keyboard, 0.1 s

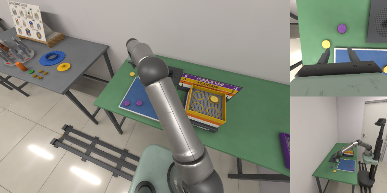R -51 578 660, 8 96 28, 97 -1 -25, 58. Base. Camera 688, 0 83 56, 100 0 0

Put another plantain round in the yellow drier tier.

> a15 f6 w11
